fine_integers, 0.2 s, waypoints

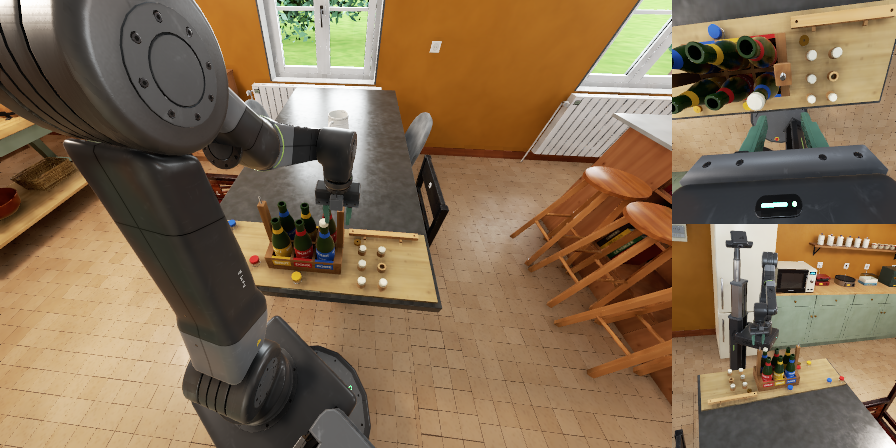R 170 -396 292, 1 0 -100, -82 -57 -1, 48. Base. Head -49 48. Camera -118 -61 763, 44 -50 -74, -75 -66 0
16960,-39608,29219,-27808,14481,-49,4778,0,0,0,-8527,8381

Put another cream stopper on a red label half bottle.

8992,-41596,24382,-27822,14484,9,4778,51,35,8,-8503,8370
